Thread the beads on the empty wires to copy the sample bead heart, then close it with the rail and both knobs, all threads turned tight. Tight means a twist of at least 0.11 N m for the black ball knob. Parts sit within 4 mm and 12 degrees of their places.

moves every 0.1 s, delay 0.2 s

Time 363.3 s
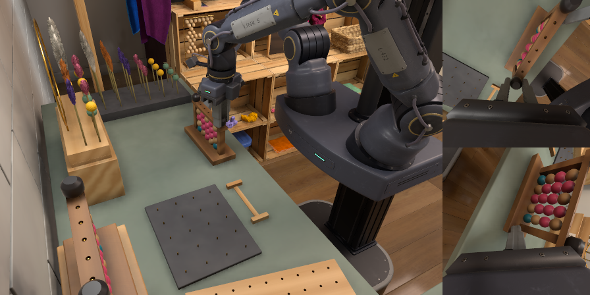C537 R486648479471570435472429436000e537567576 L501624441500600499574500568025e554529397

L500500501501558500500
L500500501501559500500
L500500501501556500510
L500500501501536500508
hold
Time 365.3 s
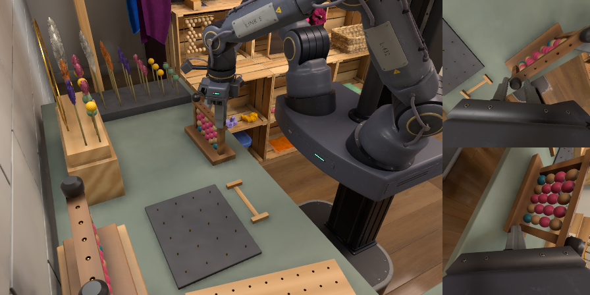C537 R486648479471570435472428436000e537567576 L500624441500600500500500600033e558525406

L500499500500441500500
L500499500500443500500
L501500500500441500500
L501500499500441500500
L501500499500441500500e505498518
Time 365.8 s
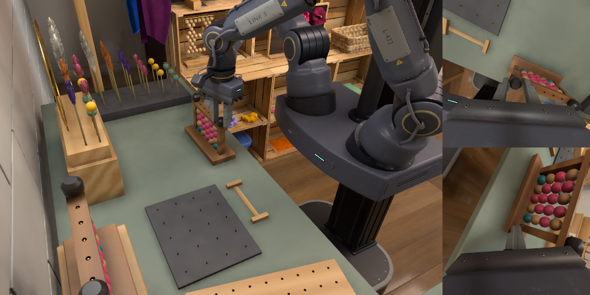C537 R486648479471570435472428436000e537567576 L500624441500600500414500551033e561523416

L500500499500441500500
L500500499500442500500
L501500499500441500500
L501499499500445500500
L501500500500464500500
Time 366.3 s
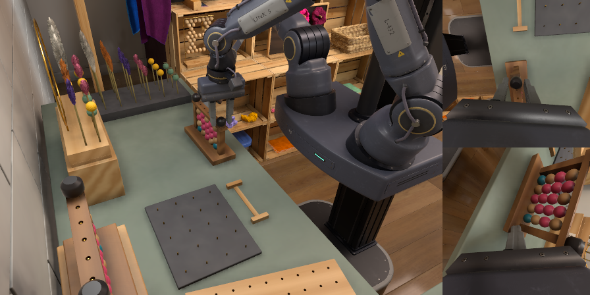C537 R486648479471570435472428436000e536567576 L500624441500600500413500451033e564522426

hold
hold
L500499499500500500487
hold
hold
L501500499
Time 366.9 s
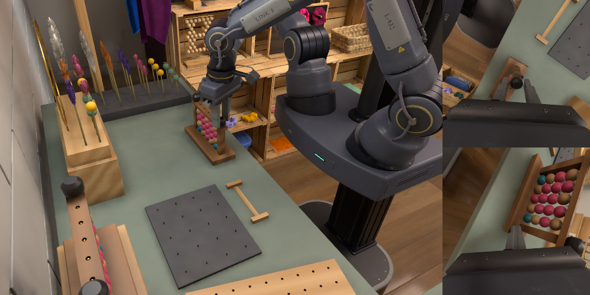C537 R486648479471570435472429436000e536567576 L500624441500600500441500419033e565522430

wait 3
L501500500500500500495
hold
hold
L501500499500524500500
L501500499500547500500
L501500499500557500500
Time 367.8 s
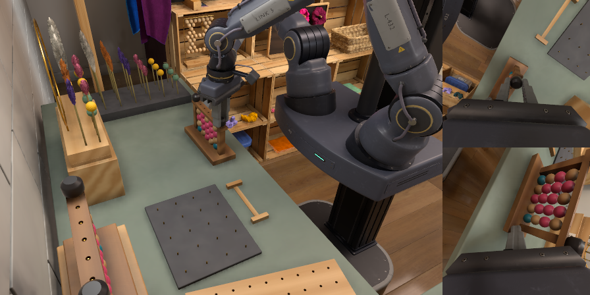C537 R486648479471570435472428436000e536567576 L500624441500600500432500427025e565522428

L501500499500557500500
L501500499500559500500
L500500499500558500500
L500500499501557500500
L500500499501558500500
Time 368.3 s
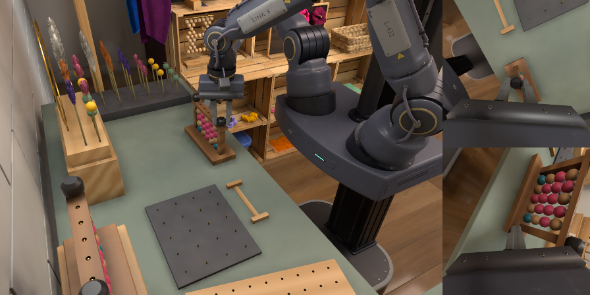C537 R486648479471570435472428436000e536567576 L501624441500600499402500522025e562522418

L500500499500558500500
L499500499500558500500
L499500499500559500500
L499500500500557500500
L500500500500558500500e492508479
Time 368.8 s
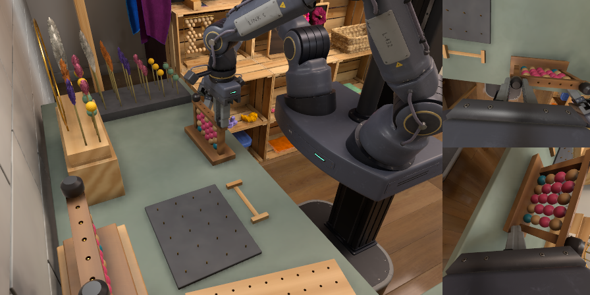C537 R486648479471570435472428436000e537567576 L501624441501600500470500595025e558524408

L500500501501559500500
L500500501501558500500
L500500501501558500500
L500500501501558500500
L501501501501558500500
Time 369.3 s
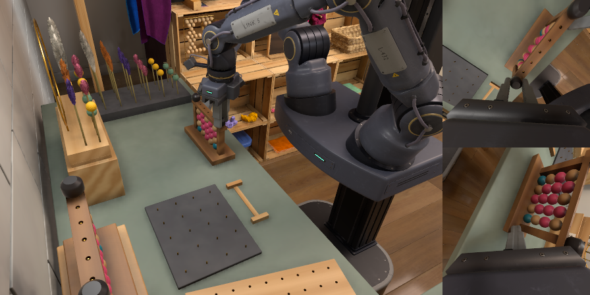C537 R486648479471570435472429436000e537567576 L501624440500600499567500574025e555528398

L501500502501559500500
L501500502501560500500
L501500502501558500500
L501501501501555500510
L501501501500535500508
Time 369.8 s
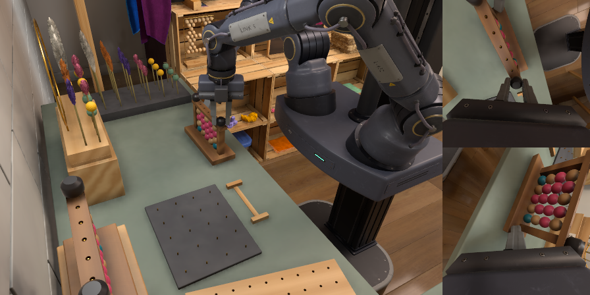C537 R486648479471570435472429436000e537567576 L500624440500600500598500479025e551533390

L501500502500515500500
L501500502
hold
hold
L502500499501495500500
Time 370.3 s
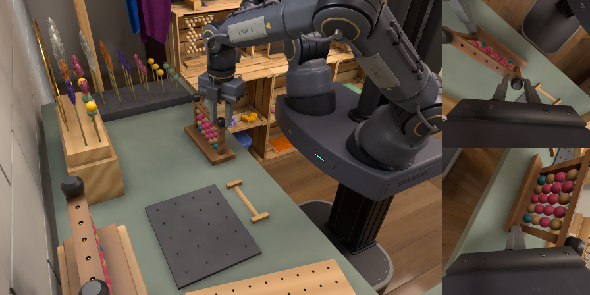C537 R486648479471570434472428436000e537567576 L500624441500600500586500449033e550535389

L502500499501476500500
L501500499500456500500
L501499500500445500500
L500499500500441500500
L501499499500441500500
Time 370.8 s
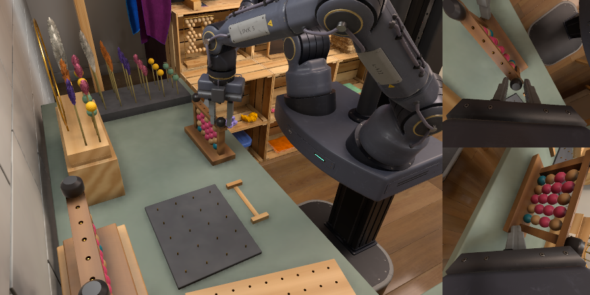C537 R486648479471570434472428436000e537567576 L500624441500600500600500499033e552532392

L501500499500441500500e505492513
L501499499500442500500
L500500499500443500500
L500499500500442500500
L501500500500441500500
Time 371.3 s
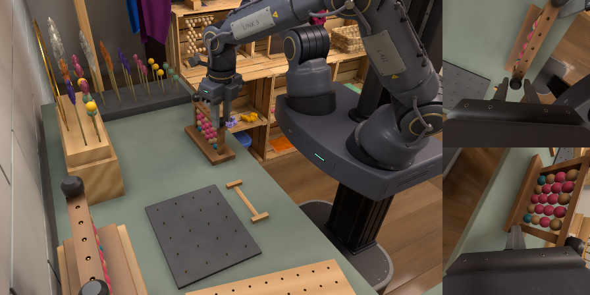C537 R486648479471570434472428436000e537567576 L500624441500600500551500586033e555527400

L501499500500442500500
L501499499500442500500
L501499499500442500500
L501500499500442500500
L500500500500441500500
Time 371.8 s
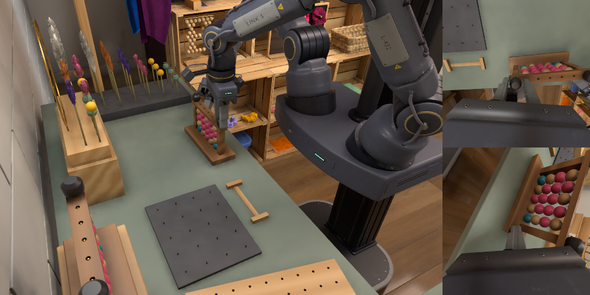C537 R486648479471570434472428436000e536567576 L501624441500600500451500587033e559524409

L500500499500442501500
L501500499500441501500
L501500499500442500500
L501500500500442500500
L500499500500441500500
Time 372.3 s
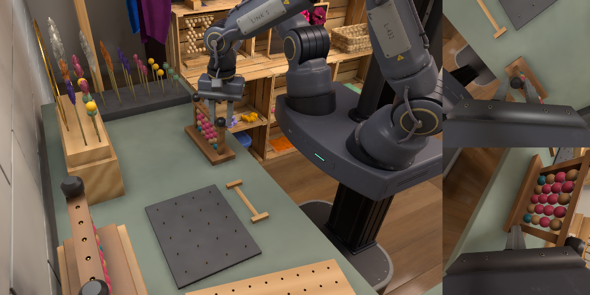C537 R486648479471570434472428436000e536567576 L501624441500600500400500501033e562522420

L501499500500442500500
L500499499500445500500
L501500499500465500500
hold
hold
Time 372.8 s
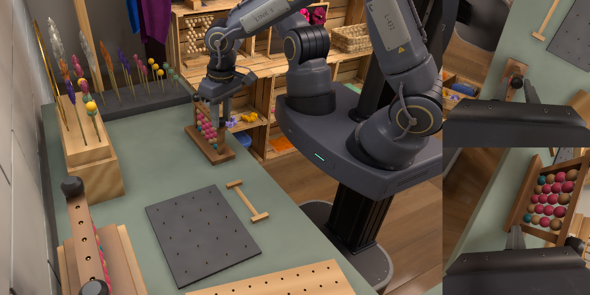C537 R486648479471570434472428436000e536567576 L500624441500600500439500421033e565522430

L500500499500500500486
hold
hold
hold
hold
L501499500
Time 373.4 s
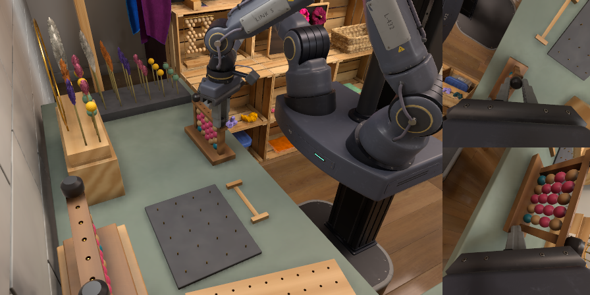C537 R486648479471570434472428436000e536567576 L500624441500600500441500419025e565523430

L501499500500501500492
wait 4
L501499500
hold
hold
L501499500500522500500e498499488
L501499500500544500500
L501499500501556500500
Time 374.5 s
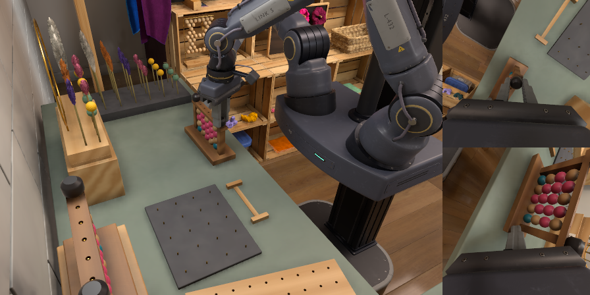C537 R486648479471570434472428436000e537567576 L501624441500600499433500426025e565522429

L501499500501555500500
L501499500501555500500
L500499500501557500500
L500500499501557500500
L500500500500557500500
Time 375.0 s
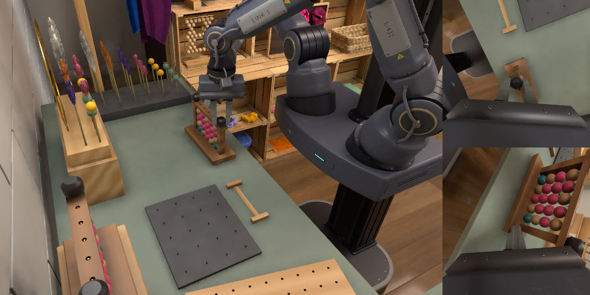C537 R486648479471570434472428436000e537568576 L501624441500600500401500516025e562522418

L500499500500555500500
L500499500500556500500
L500500500501555500500
L501500500501556500500
L501500500501556500500
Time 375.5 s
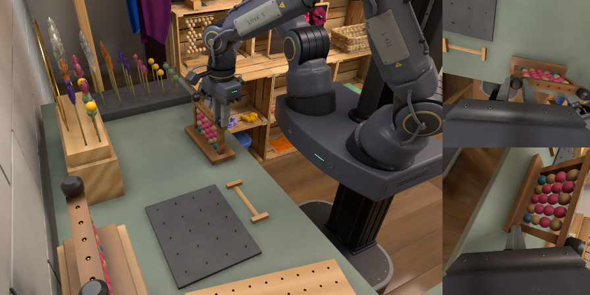C537 R486648479471570434472428436000e537567576 L501624441500600499462501592025e559524408

L501500501501556500500
L500500501501557500500
L501500501501556500500
L501500501501557500500
L501500501501555500500
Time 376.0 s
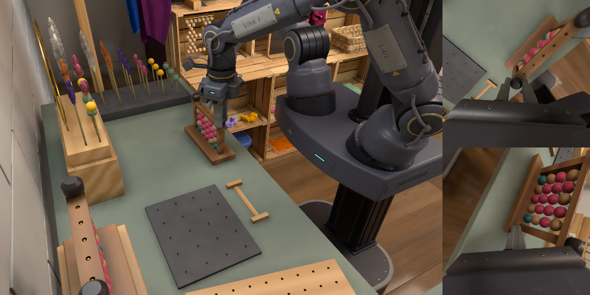C537 R486648479471570435472429436000e537567576 L500624441500600499557500582025e555528400

L501500500500554500500
L502500500500552500500e492511484
L502500500500547500500
L502500500500541499500
L502500500500536499500
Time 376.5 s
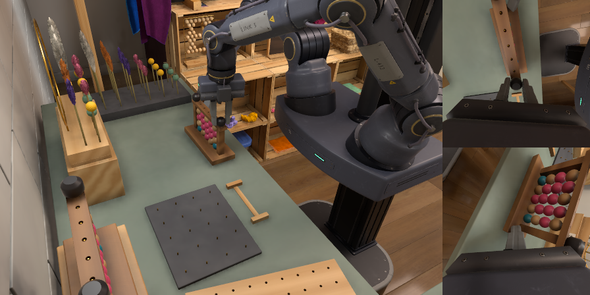C537 R486648479471570434472428436000e537567576 L500624441499600500600501504025e552532392

L501500500500531500500
L501500499500528500500
L501500499500524500500
L501500499500520500500
L500500499500516500500
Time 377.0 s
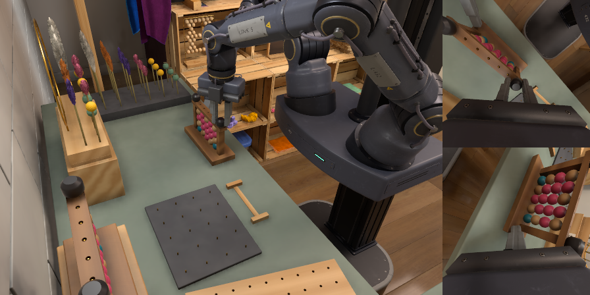C537 R486648479471570434472428436000e537567576 L501624441500600500588500453025e550535388

L500500499500512500500
L500499499501509501500
L500499500501507501500
L500499500500505500517
hold
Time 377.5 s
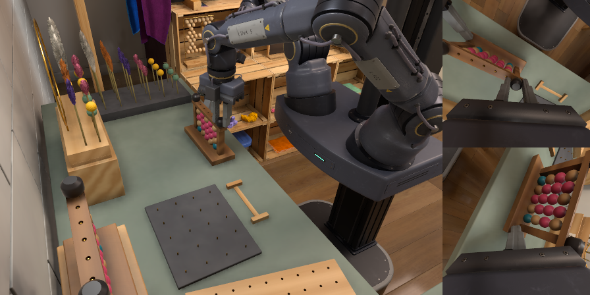C537 R486648479471570434472428436000e537567576 L501624441500600500577500436025e550536387

hold
L501500500
hold
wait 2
R502491503501500499530 L501485499
R504476508 L503470500
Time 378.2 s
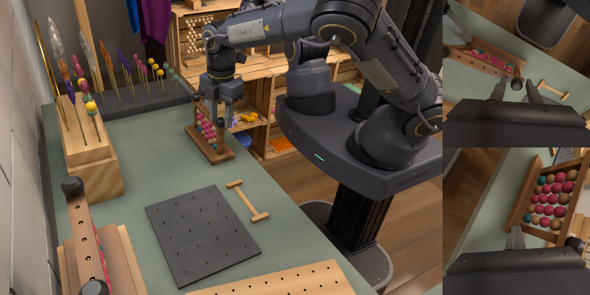C537 R486648479471570434472428436000e537567576 L500624441500600500575500434042e549537387

R509463517 L514460506
R514459526 L525460511
R514465526 L529467513
R511473520 L525478511
R506485510 L515489506
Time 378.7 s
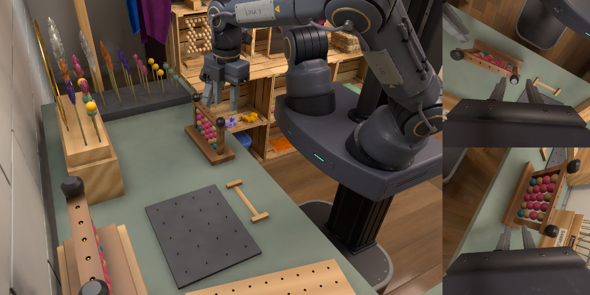C537 R489633488472571435471429435030e558567580 L507608444500600500575500434042e558528388

R502494503
hold
hold
hold
hold
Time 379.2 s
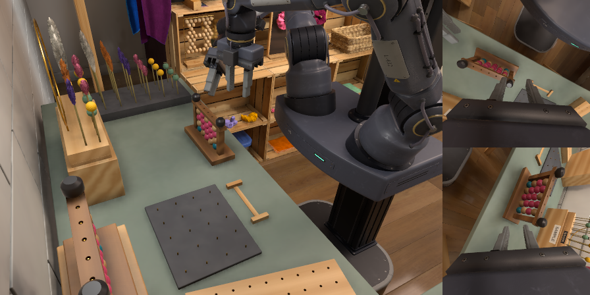C537 R491628491472571435471429435030e563568581 L511604446500600500575500434042e560527388

hold
hold
hold
hold
hold
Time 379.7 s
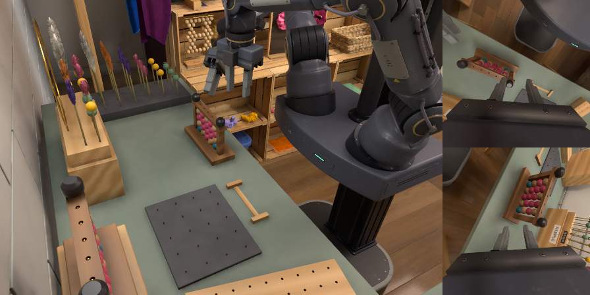C537 R491628491472571435471429436030e563568581 L511604446500600500575500434042e560527388

hold
hold
hold
hold
hold
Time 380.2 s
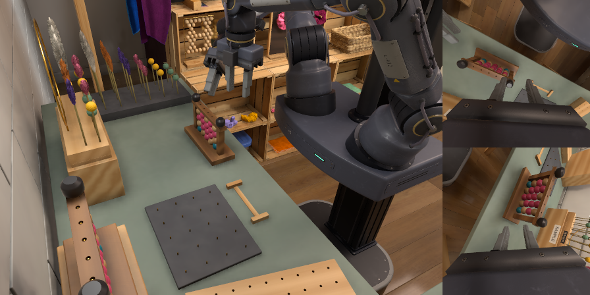C537 R491628491472571435471429436030e563568581 L511604446500600500575500434042e560527388

done
